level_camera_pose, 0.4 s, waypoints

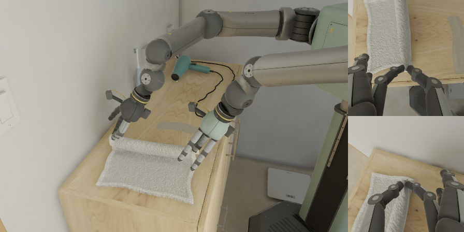R -197 551 769, -56 83 -5, -11 -2 99, 2, tips 0 -14 145, 23 80 144, 0 5 147, -23 78 145. L 70 552 700, -44 88 18, 39 0 92, 1, tips 0 11 145, 23 -84 142, 0 -8 148, -23 -84 142. Camera 655, 0 53 85, 100 0 0
R451638442444583495489498599002t500500500i500500500m500500500r500500500 L518638425456588518539500592001t500500500i500500500m500500500r500500500

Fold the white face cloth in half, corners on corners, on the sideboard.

R448649427439579494490500599000t500508497i500499501m500488494r500500499 L515649411455587521539499592000t500493497i500505503m500512495r500505503
